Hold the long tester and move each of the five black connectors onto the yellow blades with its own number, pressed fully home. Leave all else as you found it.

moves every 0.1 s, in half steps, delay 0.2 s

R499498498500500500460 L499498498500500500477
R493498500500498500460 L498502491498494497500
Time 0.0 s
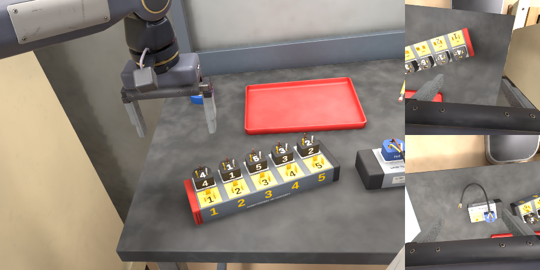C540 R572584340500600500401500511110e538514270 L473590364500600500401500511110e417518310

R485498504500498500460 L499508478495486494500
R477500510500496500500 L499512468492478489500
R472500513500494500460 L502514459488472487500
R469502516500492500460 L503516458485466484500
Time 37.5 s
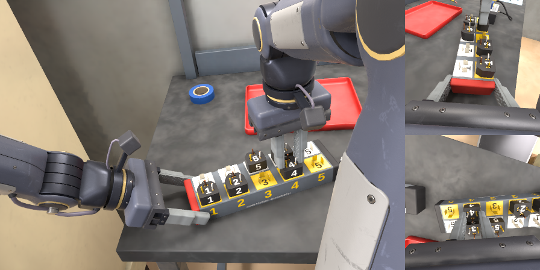C540 R518606354500600500403500475023e527514284 L479616348580557520525500403075e396519310

R500472500500500500514
R496464515
R491472532
R490492540
R491504534
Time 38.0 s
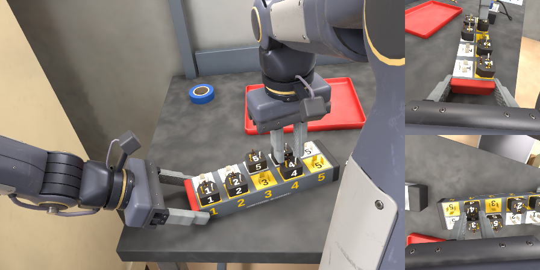C540 R517601356500600500403500475034e527514285 L479616348580557520525500403075e396519309

R494520519
R499532506
R500538500
R499532498
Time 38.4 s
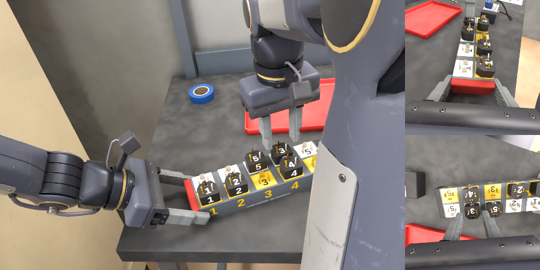C540 R516602362500600500403500475037e524515290 L479616348580557520525500403075e396519309

R499520498
hold
hold
R500498497
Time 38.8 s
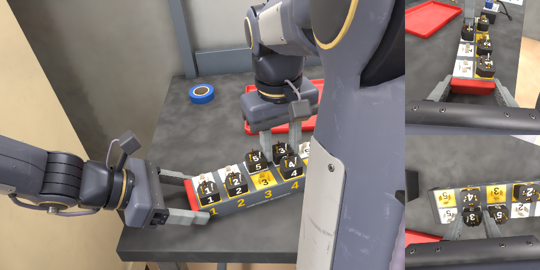C540 R516609362500600500403500475037e524516292 L479616348580557520525500403075e396519309

R500498497500500500463
hold
hold
hold
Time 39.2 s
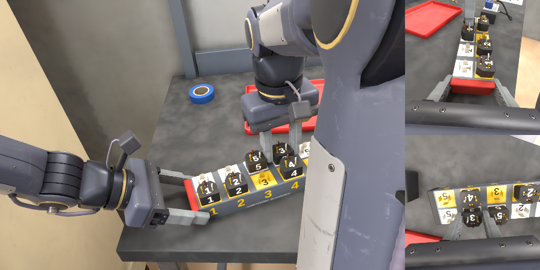C540 R516609362500600500403500475037e524516292 L479616348580557520525500403075e396519310

hold
hold
hold
R502498499499500508500
R502496499498500511500
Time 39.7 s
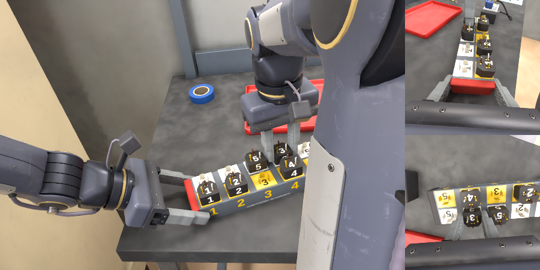C540 R516609362500600500403500475032e524516292 L479616348580557520525500403075e396519310

R502496499502500493500
R499496498506500478500
R499496498500500497500
R499496498494500522500
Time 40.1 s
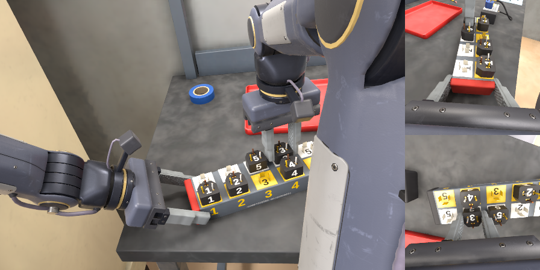C540 R516609362501600500403501475032e524516292 L479616348580557520525500403075e396519310

R502496499498500507500
R499494498506500478500
R499494498502500493500
R499494498496500521500
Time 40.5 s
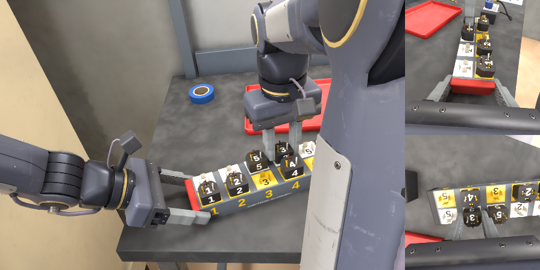C540 R516609362503600500403503475032e523516292 L479616348580557520525500403075e396519310

R502496499499500508500
R500494500507500480500
R499494498502500493500
R499494498496500521500
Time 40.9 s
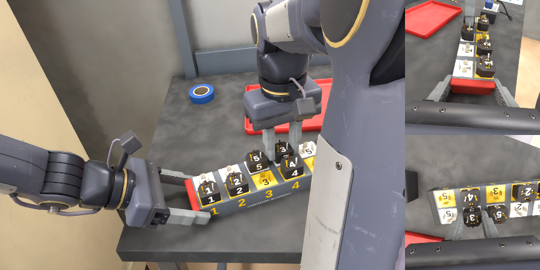C540 R516608362500600500403500475032e525516292 L479616348580557520525500403075e396519310

R502494499499500508500
R499492498506500478500
R497492500502500493500
R499494498495500524500
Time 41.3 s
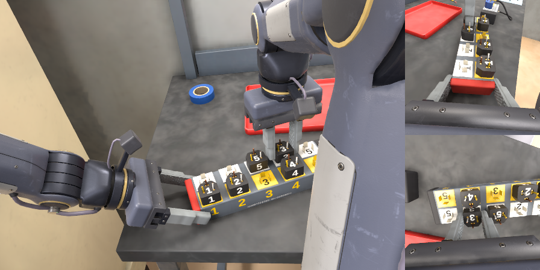C540 R516608362504600501403504475032e523515291 L479616348580557520525500403075e396519310

R502494499499500508500
R500494500506500478500
R497492500502500493500
R502494499495500524500
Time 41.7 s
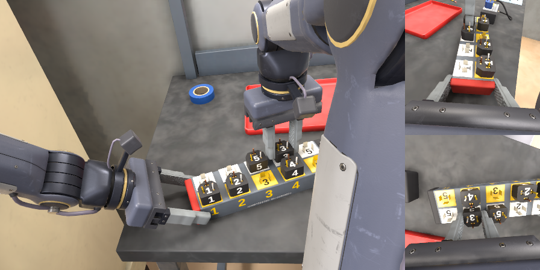C540 R516607362504600501403504475032e524515291 L479616348580557521525500403075e396519310

R502494499499500508500
R499494498508500477500
R496492498502500493500
R500494497494500525500
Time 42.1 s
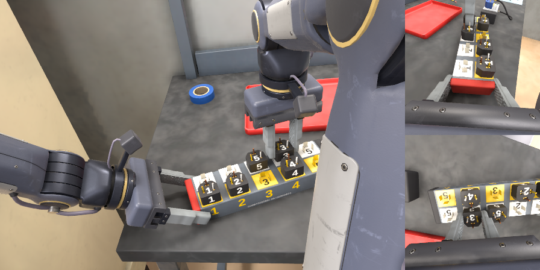C540 R516607362504600501403504475032e524515291 L479616348580557521525500403075e396519310

R502496499497500510500
R500494500506500475500
R497494500503500490500
R502496499493500528500
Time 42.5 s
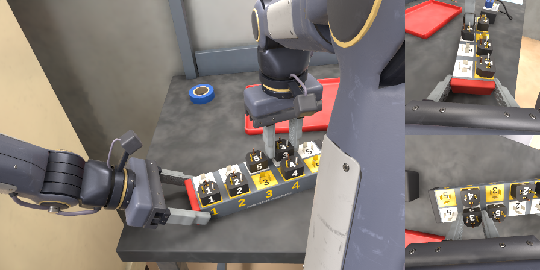C540 R516607362504600501403504475032e524515291 L479616348579557520525500403075e396519309

R504496499495500524500
R500494497502500496500
R496494498505500484500
hold
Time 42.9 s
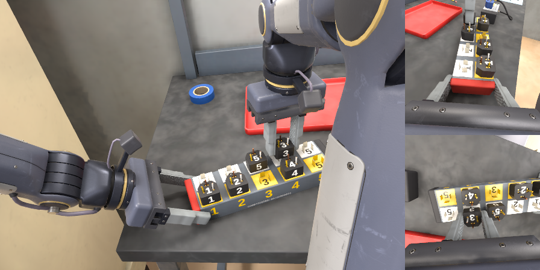C540 R516606362494600499403494475032e527516292 L479616348579557520525500403075e396519310

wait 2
R500500497
R500496497
R500480497e494498495
R495464494
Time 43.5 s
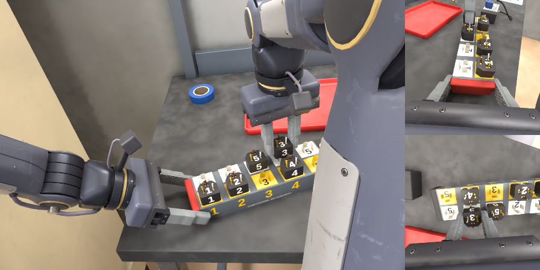C540 R516606362500600500403500475032e525515291 L479616348579557520525500403075e396519310

R478462474
R463474450499500498500
R457492442
R460510447
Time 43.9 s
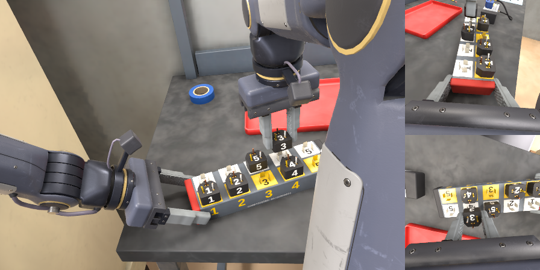C540 R514600360499600500403500475032e525514287 L479616348579557520525500403075e396519309

R475526466
R489534486
R498524497
hold
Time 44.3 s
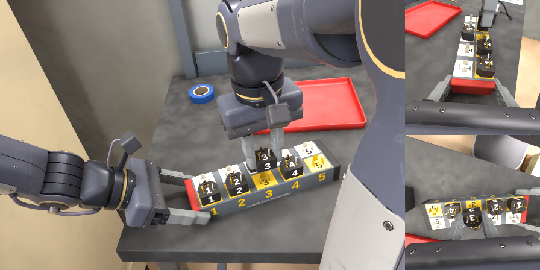C540 R507602350500600500403500475032e526513281 L479616348580557520525500403075e396519310

hold
hold
R500502500
R500506500
R499510498
